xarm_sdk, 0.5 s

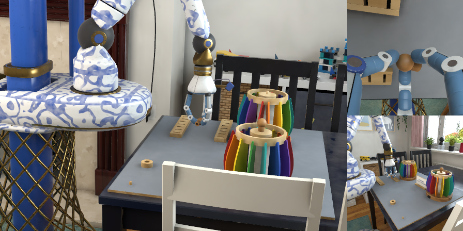R 386 95 80, 3 -12 -99, -36 -93 10, 18, tips 0 -17 146, 15 9 146, -15 8 146. Base. Camera 632 -1666 640, -18 94 -29, 98 20 4
arm.set_servo_cartesian([386.3, 95.4, 80.5, 174.1, -4.1, -21.1])
arm.set_gripper_position(110)
arm.move_thumb(0.0, -17.4, 146.0)
arm.move_index(14.9, 8.5, 146.2)
arm.move_middle(-14.9, 8.3, 146.0)
base.move(0.0, 0.0, 0.0)

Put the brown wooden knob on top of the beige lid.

arm.set_servo_cartesian([385.4, 99.8, 109.3, 173.9, -4.0, -21.1])
arm.set_gripper_position(24)
arm.move_thumb(0.0, -5.7, 140.6)
arm.move_index(-1.2, -0.8, 137.0)
arm.move_middle(0.8, -0.6, 137.3)
